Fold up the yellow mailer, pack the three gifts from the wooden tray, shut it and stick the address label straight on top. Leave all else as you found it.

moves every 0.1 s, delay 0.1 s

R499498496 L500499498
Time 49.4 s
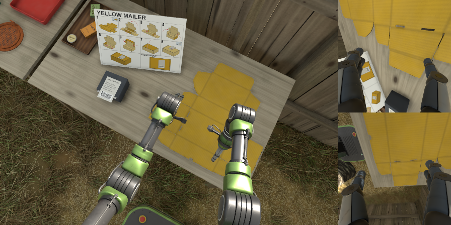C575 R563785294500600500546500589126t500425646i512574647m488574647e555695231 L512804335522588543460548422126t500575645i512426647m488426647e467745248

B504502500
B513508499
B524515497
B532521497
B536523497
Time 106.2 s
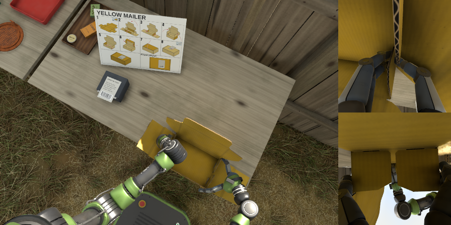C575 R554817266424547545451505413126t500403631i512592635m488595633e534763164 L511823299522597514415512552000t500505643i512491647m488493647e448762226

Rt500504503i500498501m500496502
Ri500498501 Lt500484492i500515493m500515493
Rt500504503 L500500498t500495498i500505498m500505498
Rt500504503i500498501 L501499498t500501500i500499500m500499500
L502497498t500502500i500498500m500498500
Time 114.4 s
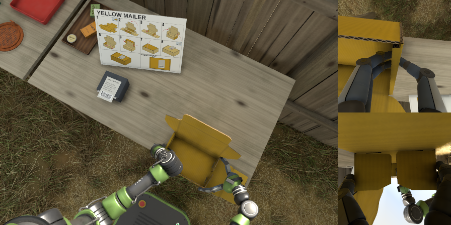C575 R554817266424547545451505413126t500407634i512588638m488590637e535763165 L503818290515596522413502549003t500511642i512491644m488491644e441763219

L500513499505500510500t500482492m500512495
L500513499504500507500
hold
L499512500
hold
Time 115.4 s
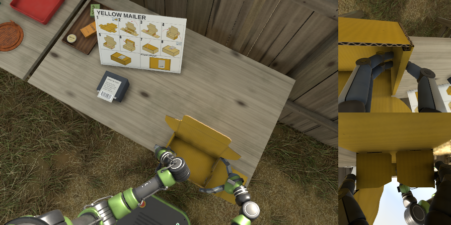C575 R556816265424547545452505413126t500408634i512588638m488589637e535763165 L504819290504596529413489548003t500512643i512492643m488492643e444762220

R536475472495504491500t500489492i500515490m500514491 L498510500496501496500
R536470468494507490500
R527476474495507493500
R515485485i500503498m500502498
R506494495499502498500t500496497
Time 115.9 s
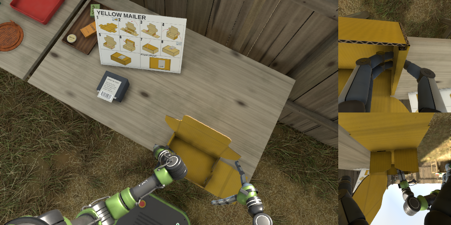C575 R569807254432557546446505416126t500401629i512602629m488603628e531763161 L504819290509596526413495549003t500512642i512491643m488492643e442762220

hold
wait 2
Rm500501499
Rt500504503i500496503m500497502
Rt500512510i500487510m500489509
Rt500522515i500478515m500479514
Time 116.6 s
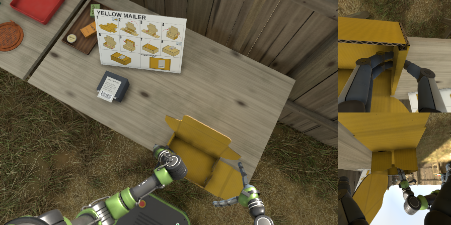C575 R570806253434558547446505416126t500399628i512601630m488599630e530763161 L504819290509596526413495549003t500512642i512491643m488492643e442762220

Rt500524515i500476515m500477514
Rt500517510i500482510m500482510
Rt500509505
hold
hold
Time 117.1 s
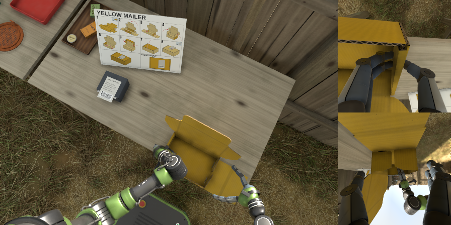C575 R570806253434558547446505416126t500424645i512575646m488575646e530763161 L504819290509596526413495549003t500512642i512491643m488492643e442762220

R501504487508498494500t500505500i500495500m500495500
R502508473516496488500t500512500i500487500m500488500
R503512462522496483500t500512500i500488500m500488500
R502514459524496481500t500512500i500489500m500489500
R501516458524497480500t500511500i500488500m500489500
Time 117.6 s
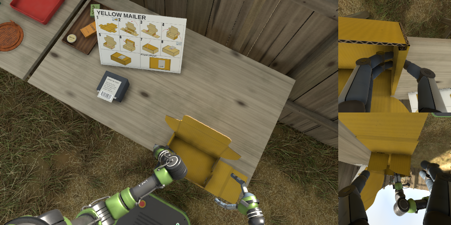C575 R571809243440558556452530417107t500438646i512561647m488561647e523762158 L504819290509596526413495549003t500512642i512491643m488492643e442762220

R500518458524498478500t500512500i500488500m500489500 L499510500
R500520458522498477500t500511500i500488500m500489500
R499523459520499476500t500511500i500488500m500489500
R498526460518498476500t500511500i500488500m500489500
R497529461515498475500t500511500i500488500m500489500
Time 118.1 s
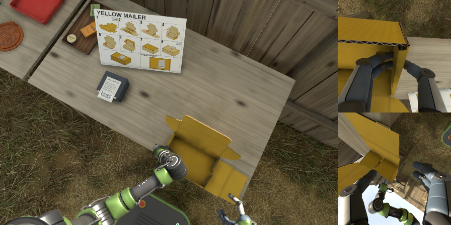C575 R571818227456554571469565431073t500455646i512543647m488545647e515761160 L504819290509596526413495549003t500512642i512491643m488492643e442762220

R496533465512497475500t500512500i500488500m500488500
R495536469509497475500t500512500i500488500m500488500
R495538477505497477500t500512500i500488500m500488500
R496539484503498480500t500512500i500488500m500488500
R497538493501498481500t500502500i500499500m500498500
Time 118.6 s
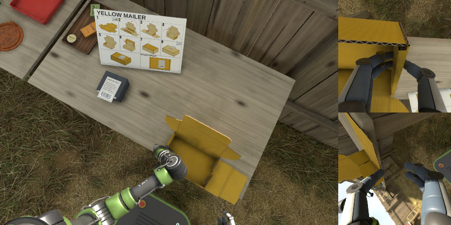C575 R570832215472556578495580440038t500472646i512526647m488528647e517761165 L504819290509596526413495549003t500512642i512491643m488492643e442762220

R498537501501498482500t500508498i500494499m500493499
R501532512501498481500t500504500i500496500m500496500
R503527519502498481500t500505500i500495500m500494500
R502518517502499485500t500504499i500497499m500496499
Rt500513496i500489497m500489497
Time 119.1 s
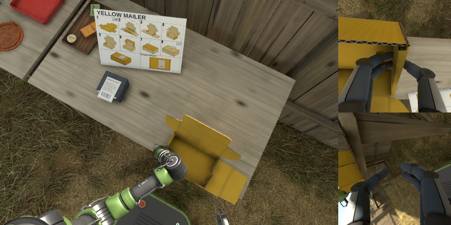C575 R570843218484559579515580442026t500478645i512521647m488522647e522762164 L504819290509596526413495549003t500512642i512491643m488492643e442762220

Rt500500501i500499500m500499500
Rt500497501
hold
R500500501
R501500504
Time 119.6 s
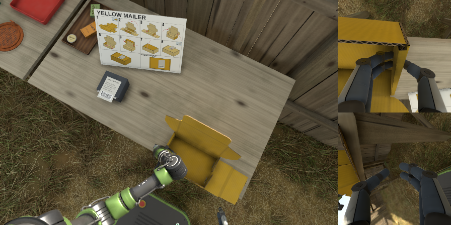C575 R571845219487559579519580443023t500480645i512519646m488519646e523762164 L504819290509596526413495549003t500512642i512491643m488492643e442762220

R505498516502501496500
R509496529505502493500i500501500
R511491537507503491500
R511485536509503492500
R508475528510501494500
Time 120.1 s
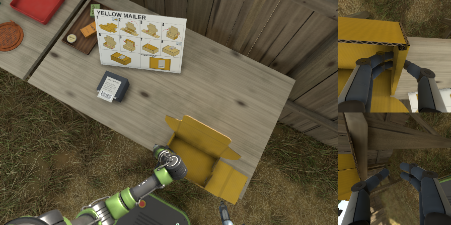C575 R573843228493556582523581447024t500479645i512520646m488520647e525762162 L504819290509596526413495549003t500512642i512491643m488492643e442762220

R505466519511498496500
R500457514511495498500
R496450513510493499500
R489446517508490498500t500499501
R483445521506488497500
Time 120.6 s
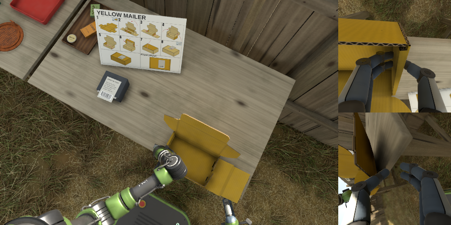C575 R574825236490544589530587461023t500480645i512520646m488520647e521762160 L503819290509596526413495548003t500512643i512491643m488492643e442762220

R474446530502485494500
R467451537498483491500
R466460541492482488500
R467470541487483486500t500498500
R472481537482485484500
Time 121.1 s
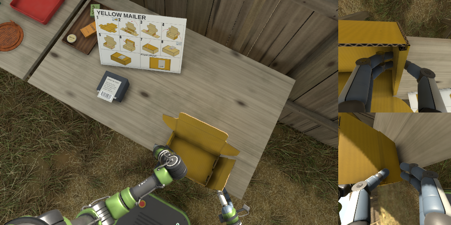C575 R563808248477548585547582466023t500480646i512520646m488520647e517761154 L504819290509596526413495548003t500512643i512491643m488492643e442762220

R476489532479487481500
R482496526477489480500
R485501522475490479500t500494502
R487506520474491478500t500487505
R488510518473491477500t500482506
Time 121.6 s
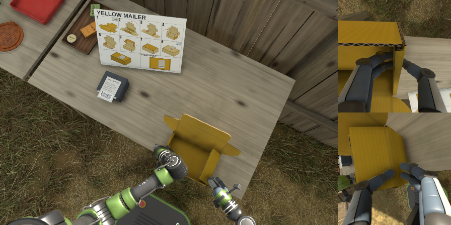C575 R555805258482579558574550454014t500489642i512520646m488520647e524761151 L504819290509596526413495548003t500512643i512491643m488492643e443762220

R490515514474492477500t500482506
R494517510475493478500t500489503
R496519507476495481500
R497521506478496484500t500505498i500498499m500497499
R497523505483498488500t500512497i500496499m500495499
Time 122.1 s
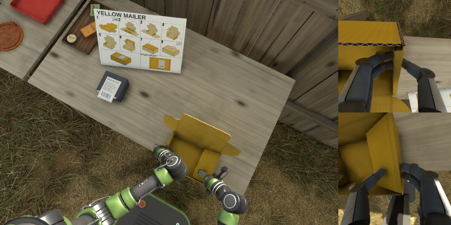C575 R553811262502595530587514452034t500471647i512520646m488522647e531762157 L504819290509596526413495548003t500512642i512491643m488492643e443762220

R498524503488499492500t500511497
R500520501i500494498m500493498
R501515499i500493498
Rt500503499i500492498m500492498
R501506499t500503499i500492498m500492498
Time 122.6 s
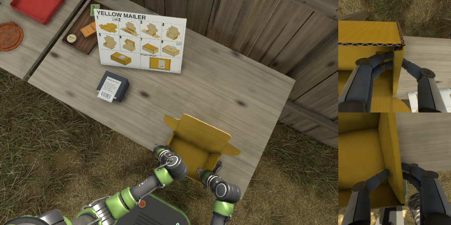C575 R553817262511598518588499452022t500481644i512519646m488520646e534763163 L504819290509596526413495548003t500512642i512491643m488492643e443762220

Rt500504499i500492498m500492498
hold
Rt500502500i500495499m500494499
Ri500497500m500496499
Rt500503499i500494498m500494498
R503502501500497502500t500508498i500489497m500490497
R506500503501495503500t500509497i500489496m500489496
R509499505501495503500t500510497i500488496m500488496
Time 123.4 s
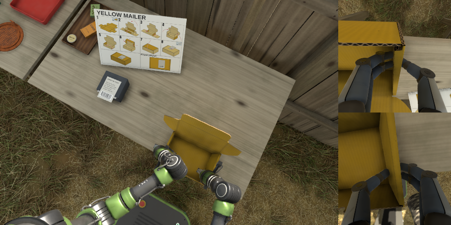C575 R553818262510598518588500453019t500481644i512517645m488518645e534763163 L504819290509596526413495548003t500512642i512491643m488492643e443762220

R511499506501497503500t500512496i500488496
R509499505502499504500t500513496i500488496m500489497
R506500503503500506500t500514495
R504501501504500508500t500516494i500489496m500489496
R503501500504500509500
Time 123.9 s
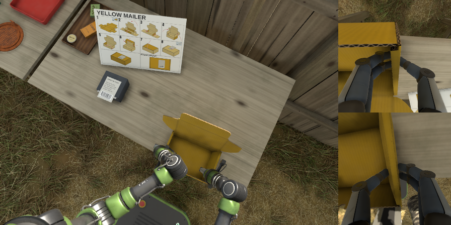C575 R556818264502598521590507457017t500480645i512514645m488515645e535763166 L504819290509596526413496548003t500511642i512490644m488492643e443762220

R503501500505500509500t500518493i500488495m500488495
R503501500505500509500
R503501500504500507500t500520492i500488495m500488495
R502500500
R501500500t500522490i500488495m500488495
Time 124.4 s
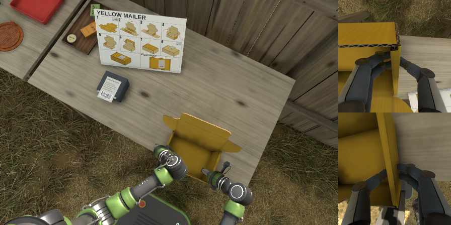C575 R556818264492596526589519458016t500480645i512512644m488514644e535763166 L504819290509596526413496548003t500511642i512490644m488492643e443762220

hold
Rt500523490i500487495m500487495
hold
hold
R500499500501501503500
